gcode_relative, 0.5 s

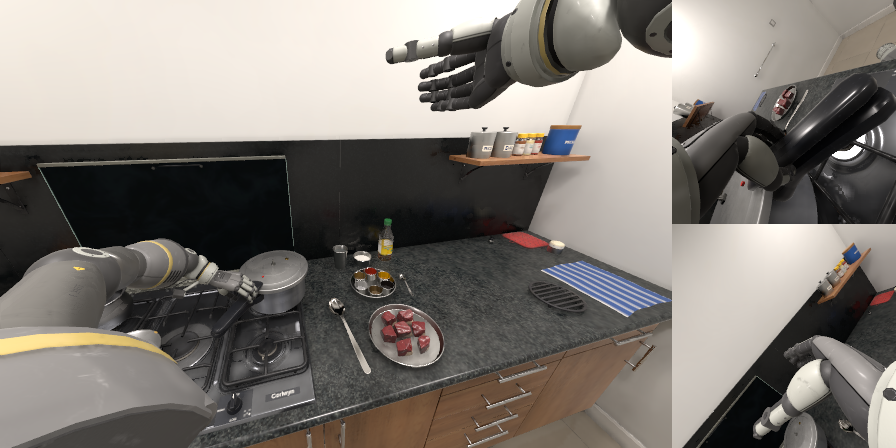R 430 129 722, 12 99 -7, 99 -12 -7, 81, tips 13 -10 103, 18 89 104, 3 90 105, -11 90 102, -24 88 86. L 430 579 160, 29 -10 -95, -39 89 -21, 34, tips 9 -25 102, 17 -71 106, 4 -74 106, -10 -78 102, -23 -69 92. Camera 119 46 664, 78 47 -41, 52 -86 0

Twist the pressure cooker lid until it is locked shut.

T2 G91 G1 X0.0 Y0.0 Z0.0 A0.0 B0.0 C0.0 S19.4
